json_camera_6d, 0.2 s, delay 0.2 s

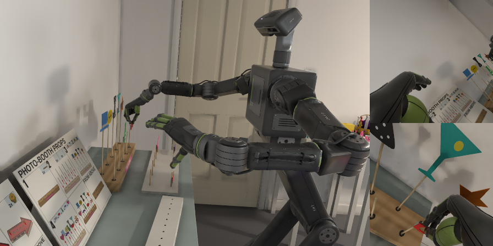R -282 -8 1702, -12 96 26, -99 -12 -1, 0, tips 15 40 124, 24 51 125, 6 52 124, -10 43 55, -22 42 50. L -52 55 849, -62 42 66, 39 90 -21, 96, tips 15 12 123, 21 -106 124, 4 -106 125, -13 -107 122, -28 -104 102. Base. Camera 1371, 8 -97 -24
{"right": {"position": [-0.282, -0.008, 1.702], "rotation": [-0.023, 0.258, -0.966, -0.993, -0.119, -0.008], "gripper": 0.000, "thumb": [0.015, 0.040, 0.124], "index": [0.024, 0.051, 0.125], "middle": [0.006, 0.052, 0.124], "ring": [-0.010, 0.043, 0.055], "little": [-0.022, 0.042, 0.050]}, "left": {"position": [-0.052, 0.055, 0.849], "rotation": [0.679, -0.131, 0.722, 0.392, 0.897, -0.206], "gripper": 0.096, "thumb": [0.015, 0.012, 0.123], "index": [0.021, -0.106, 0.124], "middle": [0.004, -0.106, 0.125], "ring": [-0.013, -0.107, 0.122], "little": [-0.028, -0.104, 0.102]}, "base": [0.000, 0.000, 0.000]}

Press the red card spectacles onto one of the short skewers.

{"right": {"position": [-0.282, -0.005, 1.702], "rotation": [-0.023, 0.258, -0.966, -0.993, -0.120, -0.008], "gripper": 0.000, "thumb": [0.015, 0.046, 0.122], "index": [0.023, 0.048, 0.124], "middle": [0.006, 0.050, 0.123], "ring": [-0.010, 0.042, 0.056], "little": [-0.021, 0.042, 0.051]}, "left": {"position": [-0.052, 0.055, 0.849], "rotation": [0.679, -0.130, 0.722, 0.392, 0.897, -0.207], "gripper": 0.096, "thumb": [0.015, 0.012, 0.123], "index": [0.021, -0.106, 0.124], "middle": [0.004, -0.106, 0.125], "ring": [-0.013, -0.107, 0.122], "little": [-0.028, -0.104, 0.102]}, "base": [0.000, 0.000, -0.001]}
